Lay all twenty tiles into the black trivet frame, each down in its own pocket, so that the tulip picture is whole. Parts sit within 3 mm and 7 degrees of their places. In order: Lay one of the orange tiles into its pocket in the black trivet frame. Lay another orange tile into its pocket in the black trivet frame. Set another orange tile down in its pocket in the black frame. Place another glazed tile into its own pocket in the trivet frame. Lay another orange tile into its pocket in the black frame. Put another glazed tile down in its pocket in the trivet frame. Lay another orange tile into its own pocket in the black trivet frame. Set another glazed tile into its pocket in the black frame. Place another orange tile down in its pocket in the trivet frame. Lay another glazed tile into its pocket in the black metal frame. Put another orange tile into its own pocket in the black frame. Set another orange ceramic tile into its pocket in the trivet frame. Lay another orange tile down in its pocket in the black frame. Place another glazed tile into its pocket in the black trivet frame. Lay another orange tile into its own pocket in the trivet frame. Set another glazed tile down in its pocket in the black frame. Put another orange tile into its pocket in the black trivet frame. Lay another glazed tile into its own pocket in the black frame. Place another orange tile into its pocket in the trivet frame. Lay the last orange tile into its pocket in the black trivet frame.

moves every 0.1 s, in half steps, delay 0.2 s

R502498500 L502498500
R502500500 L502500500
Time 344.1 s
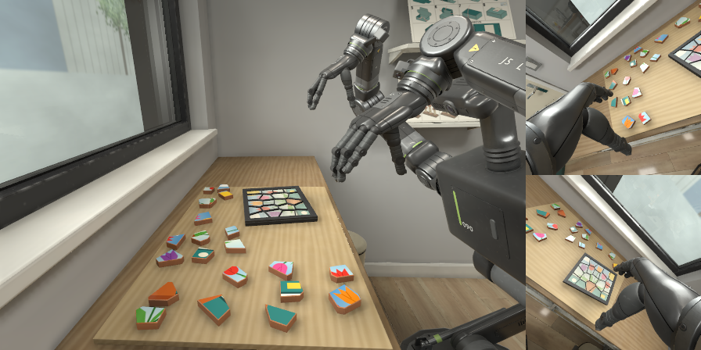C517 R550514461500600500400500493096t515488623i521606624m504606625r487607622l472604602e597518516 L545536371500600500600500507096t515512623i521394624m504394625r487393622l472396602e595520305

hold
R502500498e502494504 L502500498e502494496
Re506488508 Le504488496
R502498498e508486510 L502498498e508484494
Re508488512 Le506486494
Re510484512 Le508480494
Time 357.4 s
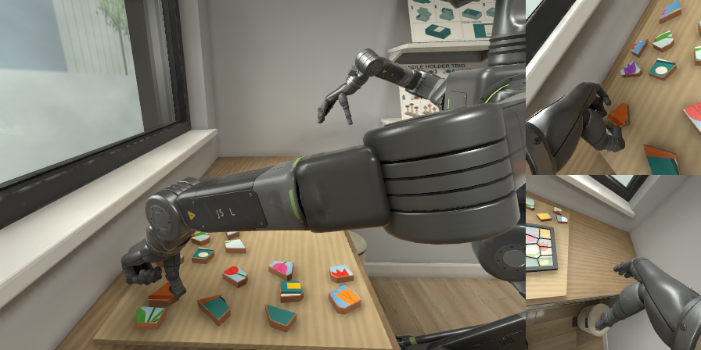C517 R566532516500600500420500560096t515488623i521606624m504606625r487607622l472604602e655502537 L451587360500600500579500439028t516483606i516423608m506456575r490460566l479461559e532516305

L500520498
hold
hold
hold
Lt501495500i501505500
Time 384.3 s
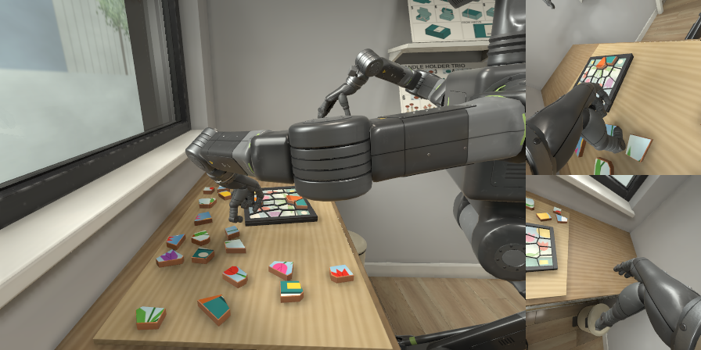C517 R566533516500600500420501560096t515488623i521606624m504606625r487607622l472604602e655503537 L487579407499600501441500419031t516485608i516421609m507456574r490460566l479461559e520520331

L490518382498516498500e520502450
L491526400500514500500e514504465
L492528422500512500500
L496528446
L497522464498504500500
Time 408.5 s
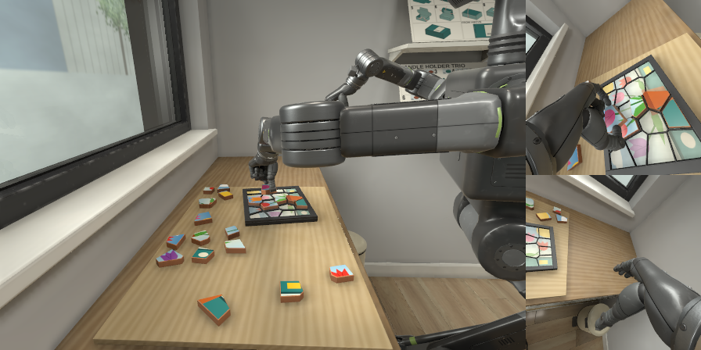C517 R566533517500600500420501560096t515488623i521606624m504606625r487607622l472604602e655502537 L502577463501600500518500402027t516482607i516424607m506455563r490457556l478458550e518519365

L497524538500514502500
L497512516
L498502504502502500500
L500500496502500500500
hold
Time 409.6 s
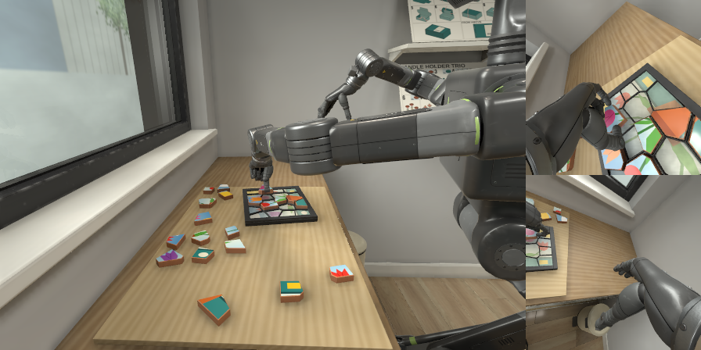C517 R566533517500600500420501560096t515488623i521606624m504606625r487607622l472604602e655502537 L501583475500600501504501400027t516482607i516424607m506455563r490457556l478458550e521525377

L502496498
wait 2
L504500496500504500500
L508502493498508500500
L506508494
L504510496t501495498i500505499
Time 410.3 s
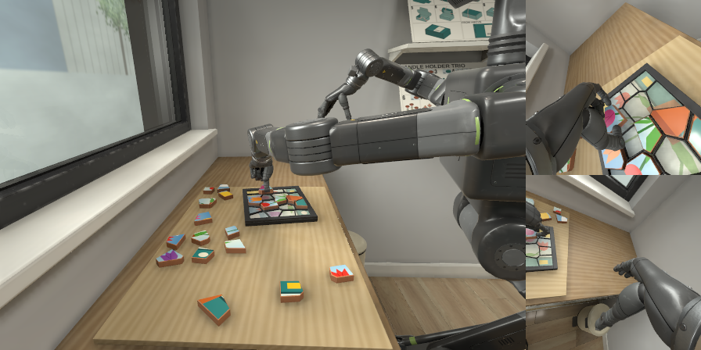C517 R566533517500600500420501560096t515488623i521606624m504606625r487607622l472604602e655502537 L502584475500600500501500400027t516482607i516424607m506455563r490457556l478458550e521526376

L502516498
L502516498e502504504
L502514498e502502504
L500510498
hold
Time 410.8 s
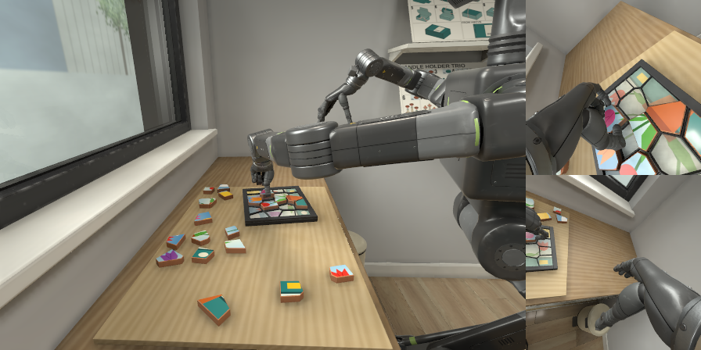C517 R566533517500600500420501560096t515488623i521606624m504606625r487607622l472604602e655502537 L502588475500600500500500400027t517481607i516424608m506455563r490457556l478458550e522527377

hold
hold
Lt500497499i501504499
L502496498t500499500i500501500
L502494498t500501500i500499500
L502492498i500498500
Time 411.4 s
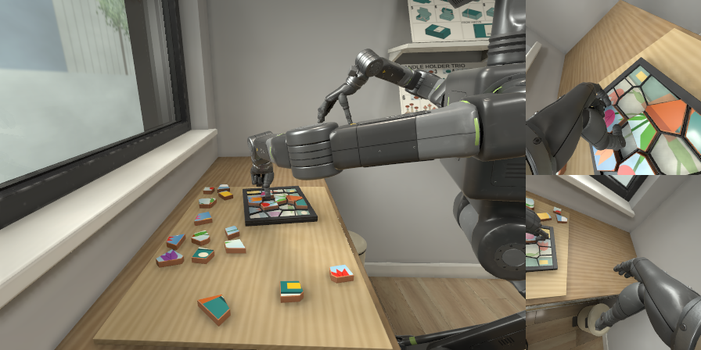C517 R566533517500600500420501560096t515488623i521606624m504606625r487607622l472604602e655502537 L502589475500600500500500400027t517481607i516424608m506455563r490457556l478458550e522528377

L500484498t499502501i500497500
L500476494t499503501m500501505r500502504l500502504
L492460478500502500500m500500506r500501503l501503504
L483452457500506500500m500500506r500502507l500501504
L467460426502508500500m500500506r500501504l500500502
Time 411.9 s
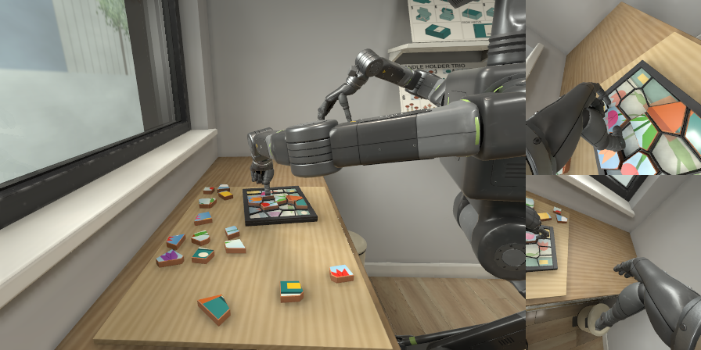C517 R566533517500600500420501560096t515488623i521606624m504606625r487607622l472604602e655502537 L501584473500600499500499400030t516484608i516421608m506456567r490458558l478460553e521525375

L455478401502508500500m500501505r500500504l500500502e484494419
L448492387500510500500m500501504r500500502e488498415
L448494387500510500500r500500502l500500502e494502420
L450498387500510500500r500500502e499508426
L450498387500510500500r500500502l500500502e501504432
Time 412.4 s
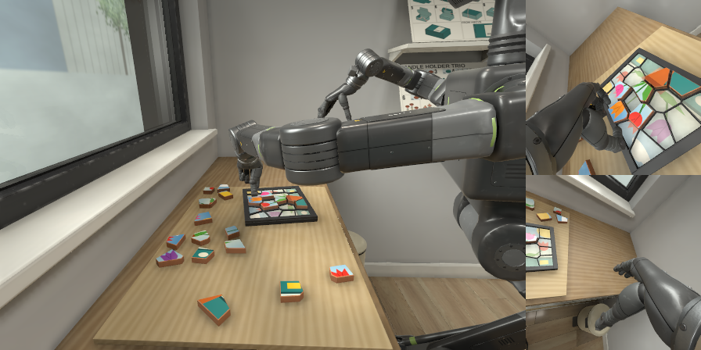C517 R566533516500600500420501560096t515488623i521606624m504606625r487607622l472604602e655502537 L490579450500600500492500400030t516484608i516421608m506456574r490459564l478460556e517524356

L450500385498512500500r500501501
L448498387500512500500r500501501l501500501
L448498389500510498500l501500501
L448500387500510498500
L450506389500510500500l500501501e506500470
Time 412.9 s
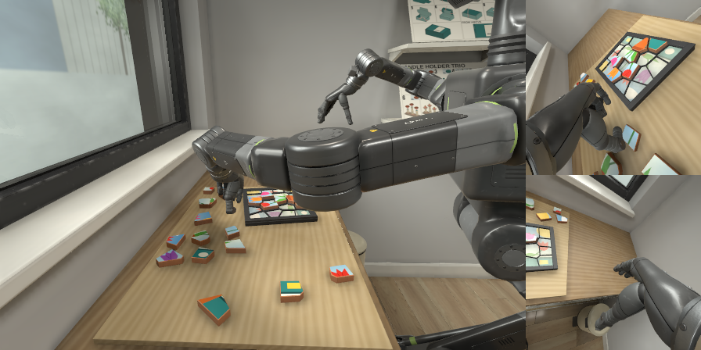C517 R566533516500600500420501560096t515488623i521606624m504606625r487607622l472604602e655503537 L476579422500600500483500402030t516484608i516421608m506456574r490460566l479460558e519526340

L452518393500510500500e506502477
L459528409498508500500
L467532426498506500500
L476528450500506502500
L486520467
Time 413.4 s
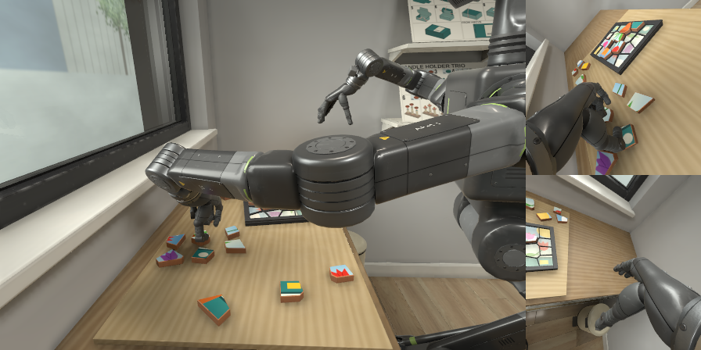C517 R566533516500600500420501560096t515488623i521606624m504606625r487607622l472604602e655503537 L465584397500600500475500403030t516484608i516421608m506456574r490460566l478461559e520528335

L493510482
L497502492498500500500
hold
L502498500
hold
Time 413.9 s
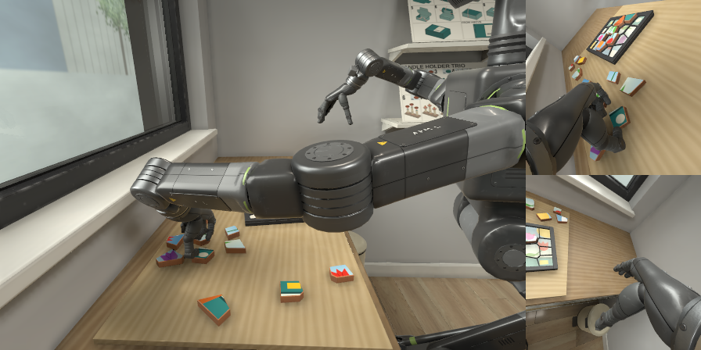C517 R566533516500600500420500560096t515488623i521606624m504606625r487607622l472604602e655503537 L462587393500600500474500404030t516484608i516421608m506456574r490460566l478461559e520529336

hold
hold
L502498500
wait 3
L504508498i500501500
L504520498500498500500t500498500i500503499m500500499r500500499l501500499
L504524498t500499499i500502500m500500501r499500500l501500500
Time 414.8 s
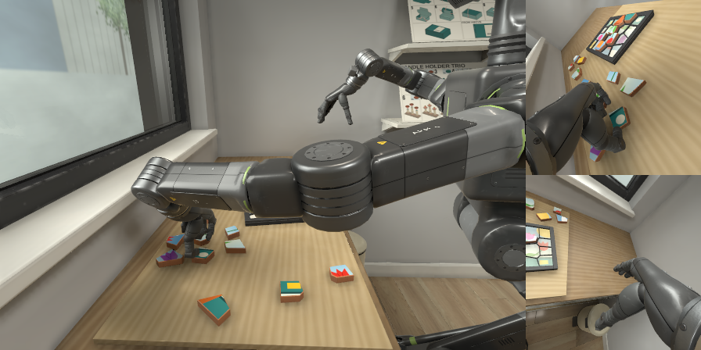C517 R566533516500600500420501560096t515488623i521606624m504606625r487607622l472604602e655503537 L462587393500600500474500404030t516484608i516421608m506456574r490460566l478461559e520529336

L502516498i500501499m500500501r499500500
L502508498t500497499i501503499m500500498r500500499l500500499
Lt500499500i500501500m500500499r501500500l500500501
Lt500497500i500503500m500500498r501500499l500500499
Lt500501500i500499501m500500501r500500501l500500501
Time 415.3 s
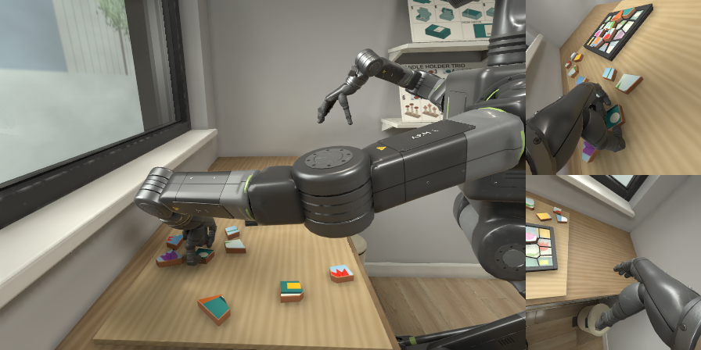C517 R566533516500600500420501560096t515488623i521606624m504606625r487607622l472604602e655503537 L463592393500600500475500403026t516482607i517425607m506456573r490460565l479461559e521531336

L500498500t500498500i500502501
Lt500496500i500505501
Li500505500
Lt501497500i501506500
Lt500501499i500502499
Lt500499499i501504498m500500499r500500498l501500499
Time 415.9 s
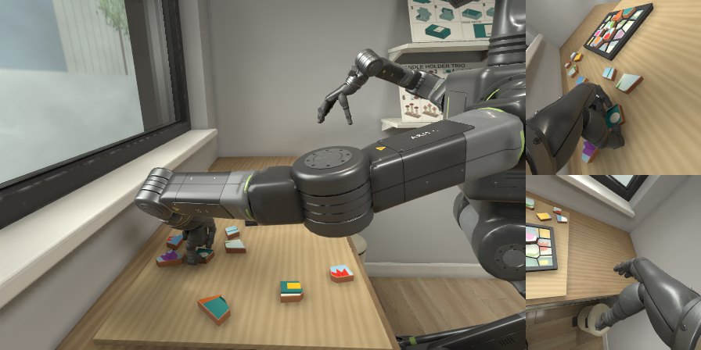C517 R566533516500600500420501560096t515488623i521606624m504606625r487607622l472604602e655503537 L463592393500600500475500403021t516479607i517429608m506456574r490460566l478461560e521531337

L502496498t500496498i501505497m500500497r500500497l501500497
L502486498
L502470500t500495498i501506498m500500497r500500497l501500497
L508448503500494500500m500500497r500500497l501500497
L517434511500486500500m500500497e503468460
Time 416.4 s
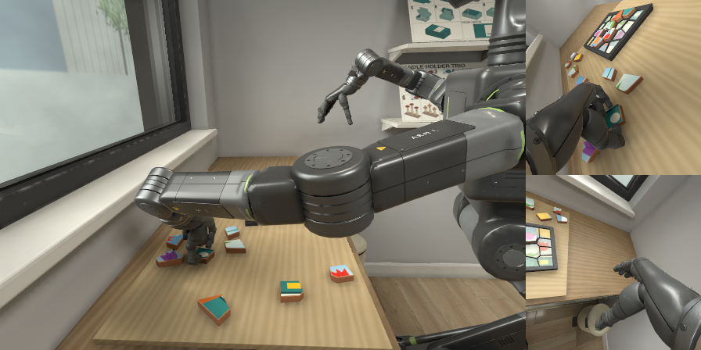C517 R566533516500600500420501560096t515488623i521606624m504606625r487607622l472604602e655503537 L463591393500600500474500403021t517479607i517429608m506456571r490460563l479461557e520530336

L536434525500470500500m500500497r500500497l500500498e512466437
L555446542500456500500m500500497l500500498e519470428
L568466551500446498500m500500497r500499497l500499498e521478436
L572482555502440500500e519476451
L572494557502440500500m500500497r500499498l500499499
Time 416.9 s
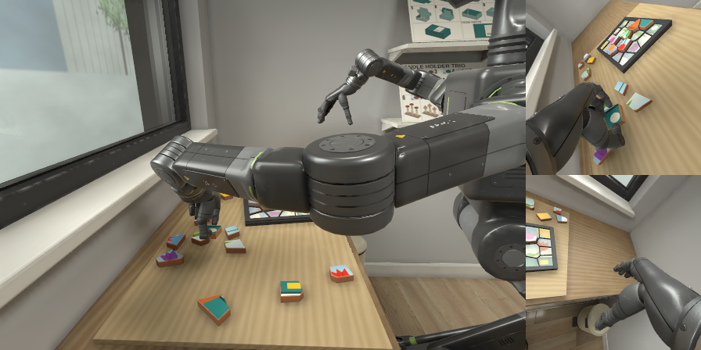C517 R566533516500600500420501560096t515488623i521606624m504606625r487607622l472604602e655503537 L471577399499600499498499400021t517479607i517429608m506456566r490460559l479461553e524523321

L574498557502440498500
L572498555502444498500
L572498555502442500500m500499499r499499499l500499499e491502517
L572498555500440500500
L574498559500436500500
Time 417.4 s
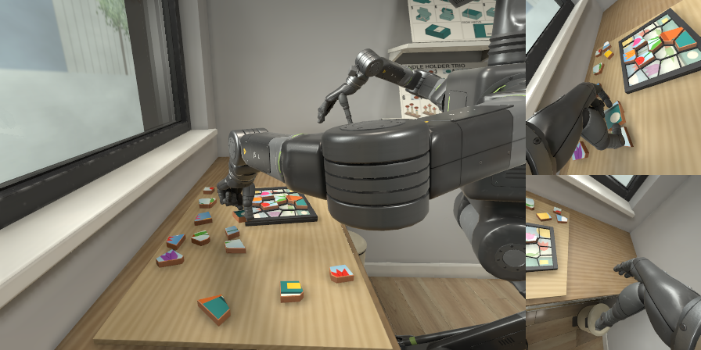C517 R566533516500600500420501560096t515488623i521606624m504606625r487607622l472604602e655502537 L489576413500600499547499412021t517479607i517429608m506456563r490459557l479460552e524519319

L579496565502430500500r500498499l500499499
L583498568502426500500
L587504570502424500500
L587514570500424500500e487530659
L576522559500434500500e502530646
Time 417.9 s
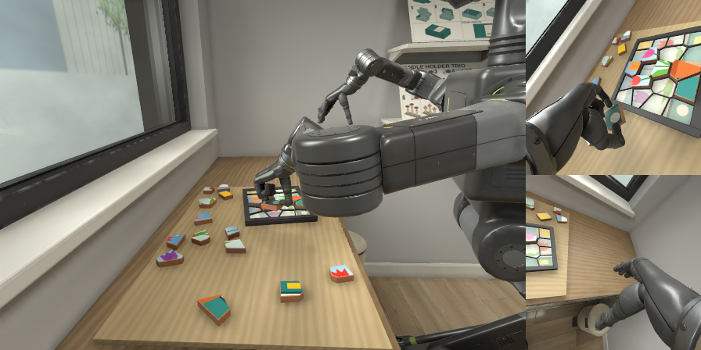C517 R566533516500600500420500560096t515488623i521606624m504606625r487607622l472604602e655503537 L509576429500600500588500453022t517479607i517429608m506455562r490457556l478458551e518525342

L562528548498446500500e513532621
L544528533500462498500e517520591
L531522520500474498500e510500561
L515510507500486500500e504492532
hold
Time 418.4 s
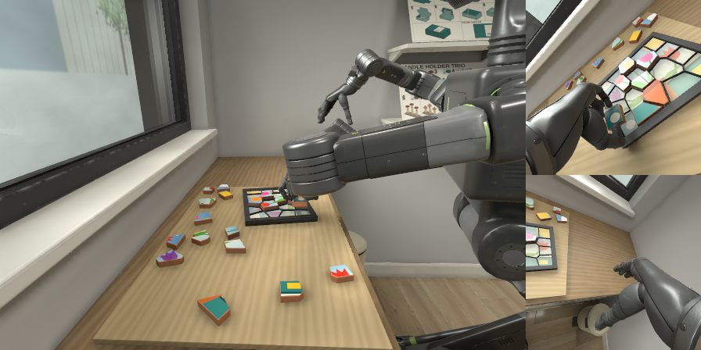C517 R566533517500600500420501560096t515488623i521606624m504606625r487607622l472604602e655502537 L525582442500600500600500499022t517479607i517429608m506455562r490457556l478458551e520530369

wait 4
L500498498
hold
hold
L500506496500498500500
L502512494
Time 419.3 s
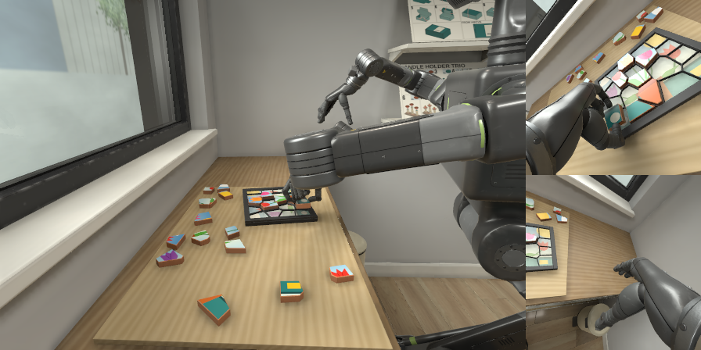C517 R566533517500600500420501560096t515488623i521606624m504606625r487607622l472604602e655503537 L527583443500600500600500503022t517479607i517429608m506455562r490457556l478458551e520530371

L502520496500498500500
L502522498
L502518498
L500512498
L500506498
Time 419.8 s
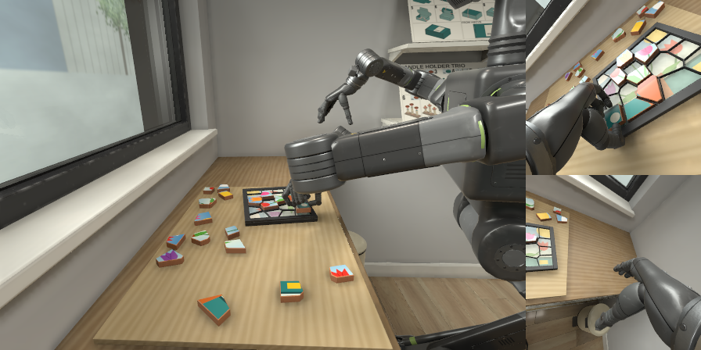C517 R566533516500600500420501560096t515488623i521606624m504606625r487607622l472604602e655503537 L527588443500600500600500504022t517479607i517429608m506455562r490457556l478458551e521533371

hold
hold
Lt500497499i501505499
L502496498t500499500i500502500
Lt500501500i500499500
L500492498t500502500i500498500
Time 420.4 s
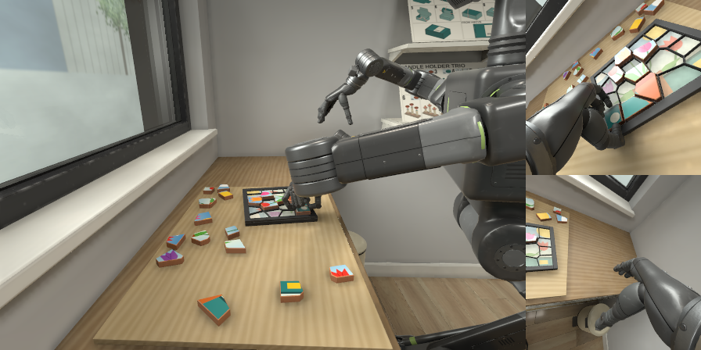C517 R566533516500600500420501560096t515488623i521606624m504606625r487607622l472604602e655503537 L527589443500600500600500504022t517479607i517429608m506455562r490457556l478458551e521533371

L500484498t500503500i500497500
L500474494t499504500i499495500m500501504r500502504l500502503e496480498
L496462474t499502500m500501506r500501503e487454485
L490452451i499497499m500500507r500502507l501502506e479426463
L484462415m500500506l501500504e479430427
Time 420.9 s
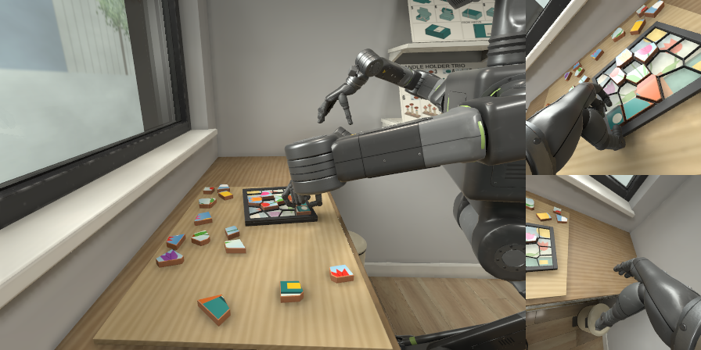C517 R566533517500600500420501560096t515488623i521606624m504606625r487607622l472604602e655502537 L527585442500600500600500504027t516483607i517425608m506456565r490458558l478459552e520529370

L478478387500498500500m500500506r500500504l501500502e486456395
L475494373r500500502l500500502e497480374
L475498369r500500502e508486365
L475498373e520484360
L475498371500498500500r500500502l500500501e536488359
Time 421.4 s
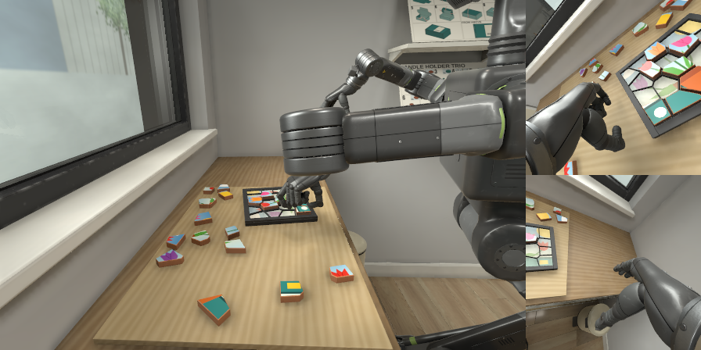C517 R566532516500600500420500560096t515488623i521606624m504606625r487607622l472604602e655502537 L521579417500600500600500505028t516483607i516423607m506456574r490459564l478460557e517518343

L475498375e552492358
L475500371l501500501e570498355
L475508373498498500500
L475516373
L480524393l500501501
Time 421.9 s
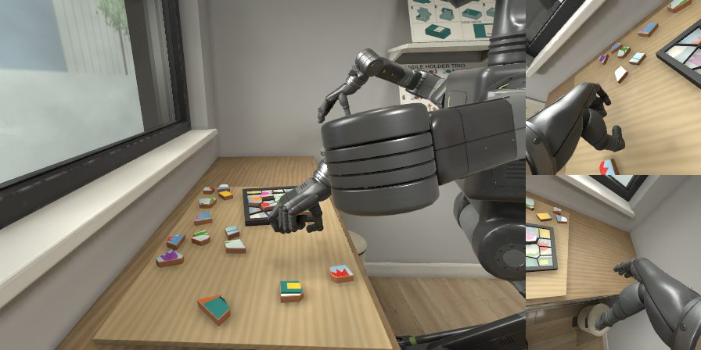C517 R566533516500600500420501560096t515488623i521606624m504606625r487607622l472604602e655503537 L514579385500600501600500506028t516483607i516423607m506456574r490459566l479460559e532516306

L484530415
L488528443
L491522461
L495512480
hold
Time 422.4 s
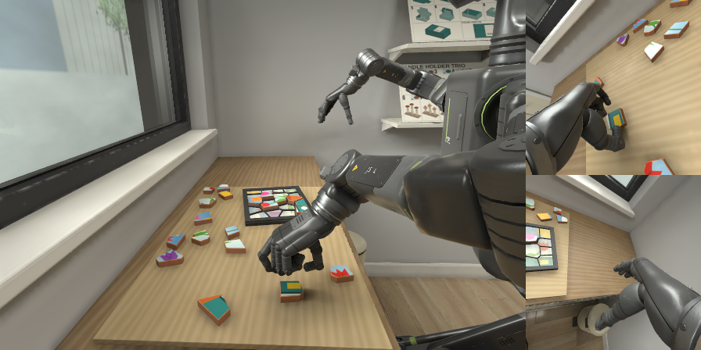C517 R566532516500600500420500560096t515488623i521606624m504606625r487607622l472604602e655503537 L510586363500600500600500507028t516483607i516423607m506456574r490459566l479461560e548517289

hold
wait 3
L500500502
hold
L498500502
hold
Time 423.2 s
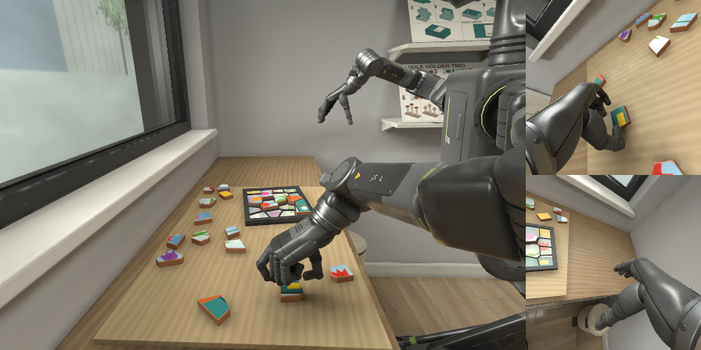C517 R566532516500600500420500560096t515488623i521606624m504606625r487607622l472604602e655503537 L510587362500600500600500507028t516483607i516423607m506456574r490459566l479461560e548517288

hold
L500510500
L502520498
L502524498
L500518500502500500500
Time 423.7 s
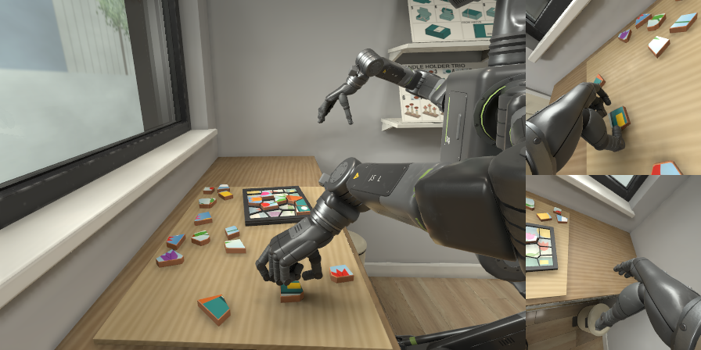C517 R566532516500600500420500560096t515488623i521606624m504606625r487607622l472604602e655503537 L509589362500600500600500507028t516483607i516423607m506456574r490459566l479461560e548517289

L498510502
L500504500
hold
hold
hold
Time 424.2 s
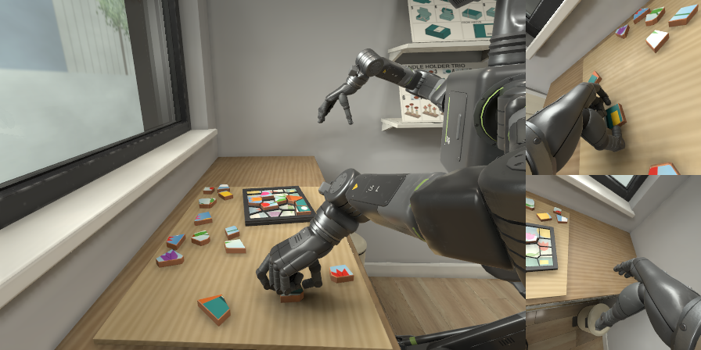C517 R566532516500600500420500560096t515488623i521606624m504606625r487607622l472604602e655503537 L510592362500600501600500507028t516483607i516423607m506456574r490459566l479461560e548518289

hold
Lt501494499i501505500
hold
Li501505500
Lt500499500i500502500
Lt500501500i500502499r500500499l500500499
Lt500498499i501505498m500500497r500500497l501500497
L498492500
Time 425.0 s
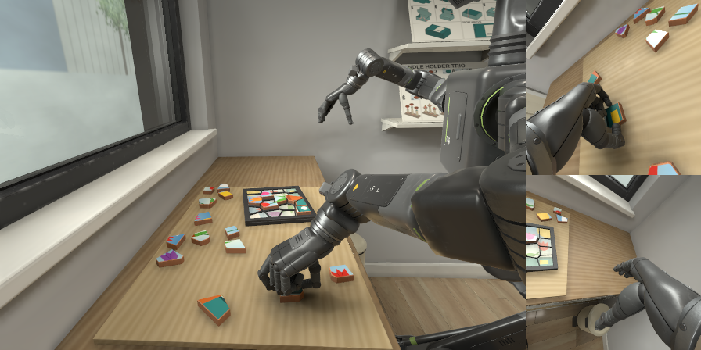C517 R566532516500600500420500560096t515488623i521606624m504606625r487607622l472604602e655503537 L510592362500600501600500507022t517479607i517427608m506456574r490459566l479461560e548518289

L500480500t500495499i500505499m500500497r500500497l501499497
L500460504500502500500i500505499m500500497r500500497l501499497
L501438512500504500500m500500497r500500497
L503430538500512500500m500500497r500500497l500500498e483478513
L505436574500524500500m500500497r500500497l500500498
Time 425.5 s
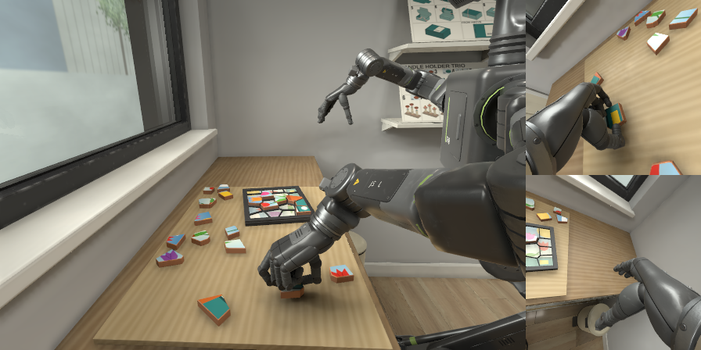C517 R566532516500600500420500560096t515488623i521606624m504606625r487607622l472604602e655503537 L510587362500600501600500506022t517480607i517428608m506456570r490459562l479460555e549517288

L510454606498534500500
L511476620498538500500m500500497r500499497l500499498
L511494626500540500500e424496588
L513500625502542500500m500500497e433494593
L513500625500542500500m500499498r499499499l500499499
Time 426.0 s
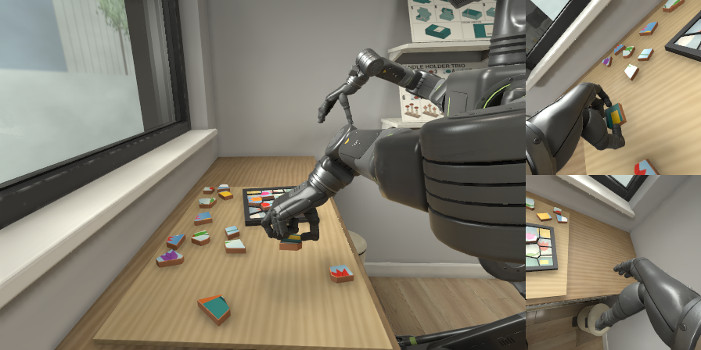C517 R566532516500600500420500560096t515488623i521606624m504606625r487607622l472604602e655503537 L512575384500600500598500481022t517480607i517428608m506456565r490459558l479460552e533514304

L513500625500542500500
L513498625502542500500
L513498625502542500500e463496599
L513498625502542500500
L511496624502540500500
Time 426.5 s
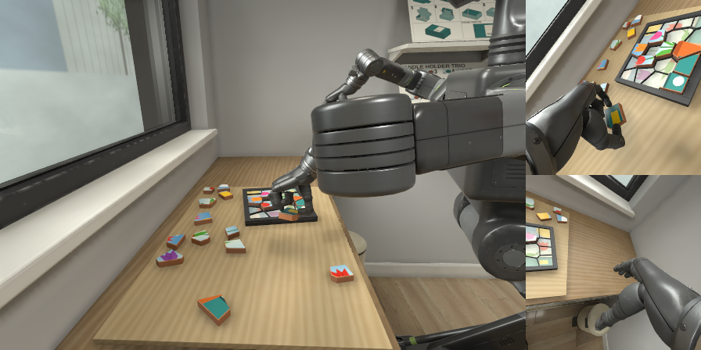C517 R566533516500600500420500560096t515488623i521606624m504606625r487607622l472604602e655503537 L515576417500600500585500447023t517480607i517428608m506455563r490458557l478459551e520513329

L513498623502540500500
L513498623500542500500e491498603
L513498621500542500500e497494602
L511496624502542500500e503496600
L511504622502540500500e511508601
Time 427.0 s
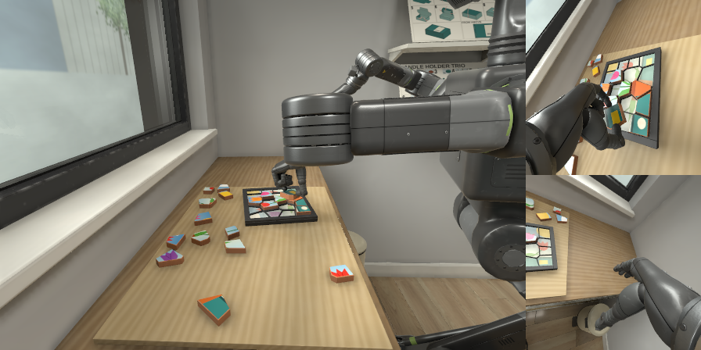C517 R566533517500600500420500560096t515488623i521606624m504606625r487607622l472604602e655502537 L519576449501600499560499420023t517480607i517428608m506455563r490458557l478459551e517513356

L511510622502540502500e520516605
L510520610502536502500e525524596
L508530590502530500500e526530582
L505530564502522500500
L503526542502516500500
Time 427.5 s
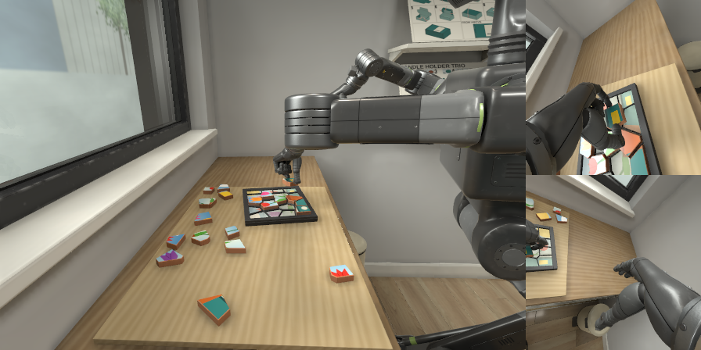C517 R566533517500600500420501560096t515488623i521606624m504606625r487607622l472604602e655502537 L522579480500600499529499404023t517480607i517428608m506455563r490458557l478459551e522517381

L502516524502510502500
hold
L500500500502500500500
hold
hold
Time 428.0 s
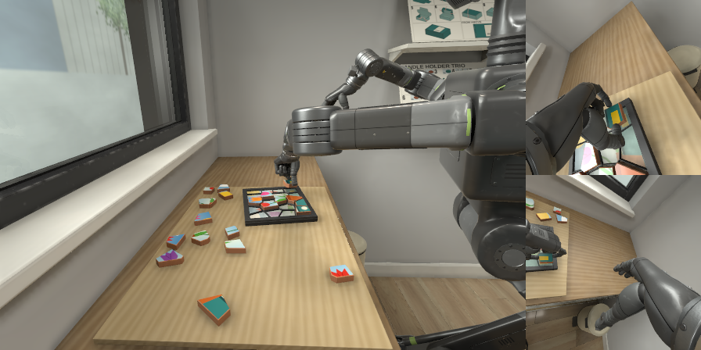C517 R566533516500600500420501560096t515488623i521606624m504606625r487607622l472604602e654502537 L523584489500600499519499402023t517480607i517428608m506455563r490458557l478459551e525521388

L502502496
L502508496
L502516496
L500518496
L502516498502500502500
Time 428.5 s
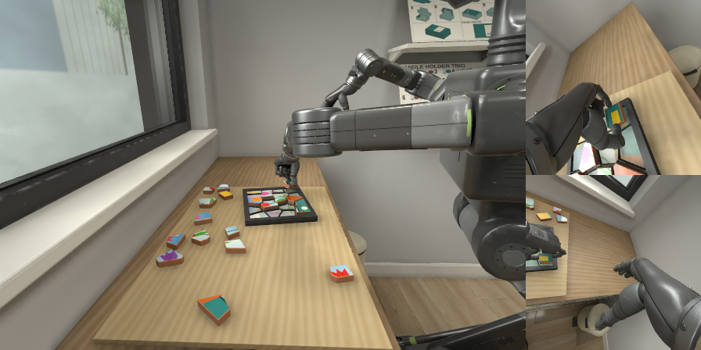C517 R566533517500600500420501560096t515488623i521606624m504606625r487607622l472604602e655502537 L523585489501600500519500402023t517480607i517428608m506455563r490458557l478459551e525522387

L502510498
hold
hold
hold
hold
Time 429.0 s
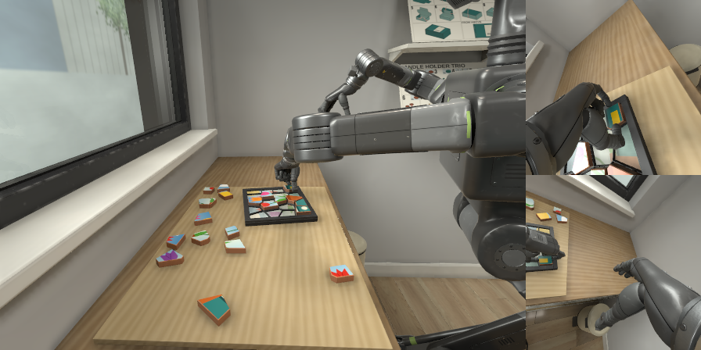C517 R566533517500600500420501560096t515488623i521606624m504606625r487607622l472604602e655502537 L523589489500600500519501402023t517480607i517428608m506455563r490458557l478459551e525524387

hold
L502496496
L502496494
hold
hold
Lt500496499i501504499r500499499
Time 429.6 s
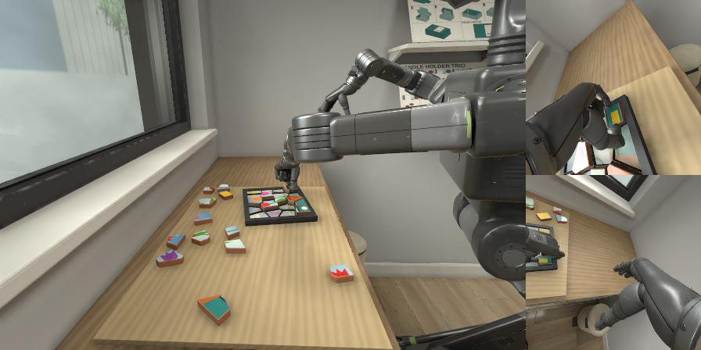C517 R566533517500600500420501560096t515488623i521606624m504606625r487607622l472604602e655502537 L523589488500600501519501402023t516479607i517427608m506455563r490458557l478459551e525524387

L502496496t500499500i500501500
L502494496t500501500i500499500r500501500
L502492496t500502500i500499500r500501500
L500486498t500503500i500498500
L502476496
